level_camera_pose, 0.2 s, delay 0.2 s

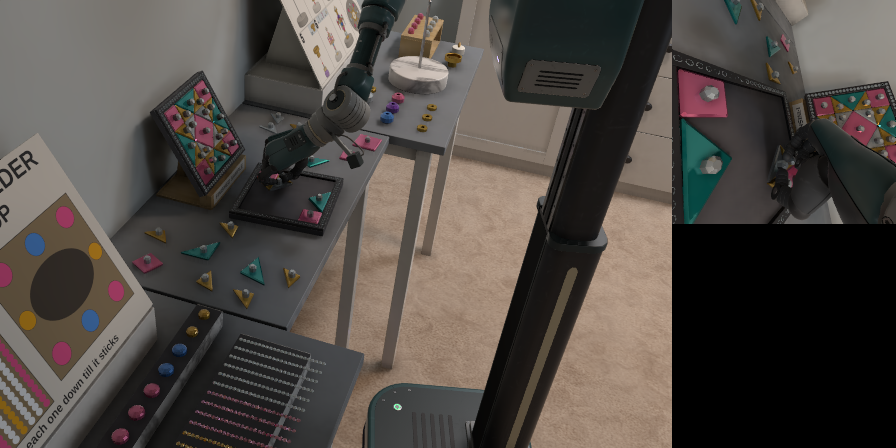R -60 822 1239, -24 91 33, -87 -5 -49, 4, tips 17 32 107, 18 59 108, 6 43 68, -10 42 60, -21 40 54. Base. Camera 1640, 5 60 80, 100 -8 0
R485705560476591533413495451004t500500500i500500500m500500500r500500500l500500500 B500500500

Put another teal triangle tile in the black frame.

R486700561478592533411495454014t500494500i499508500m500500505r500500501l500500501
